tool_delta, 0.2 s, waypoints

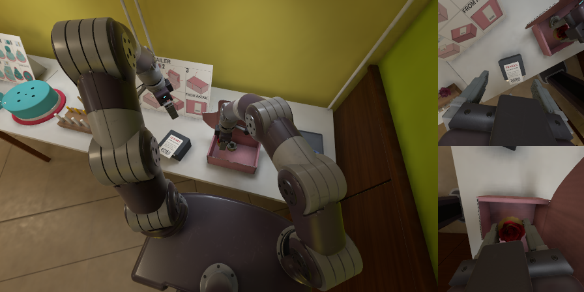R 17 744 453, -12 99 0, 3 0 100, 53. L -201 552 502, 9 99 12, 54 5 -84, 94. Base. Camera 856, 0 86 50, 100 0 0

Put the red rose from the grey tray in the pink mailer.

R496499537500500500498 L500500500500500500500 B500500500
